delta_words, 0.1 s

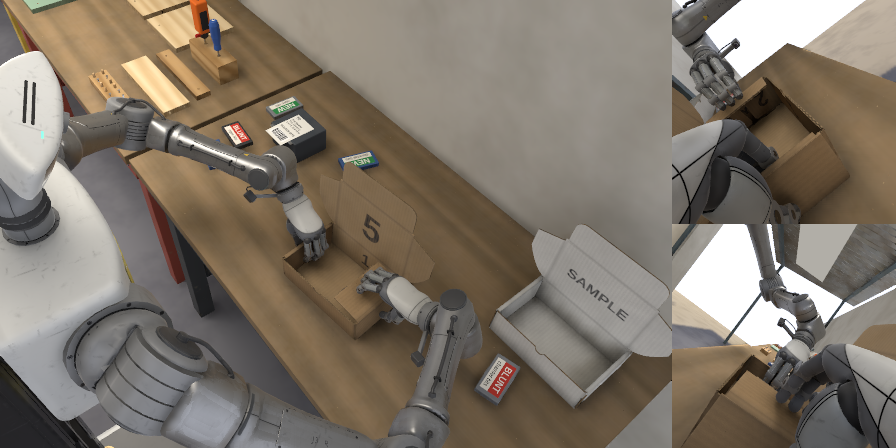R 113 1101 687, -39 83 40, -57 -56 60, 57, tips 13 14 134, 25 88 136, 6 88 135, -11 88 131. L -45 1146 852, 4 100 -6, -64 7 77, 5, tips 17 -43 133, 24 -64 135, 6 -64 134, -11 -63 131. Base. Camera 1176, 2 77 64, 100 -3 0

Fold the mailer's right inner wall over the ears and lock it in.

R left 1 down 7 away 2 tipnear 3 tipright 3 close 13t501509500i499495500m500497500r500496500 L right 1 down 1 near 1 tipaway 0 close 4t500489497i499509497m500503498r500502499 B500500500
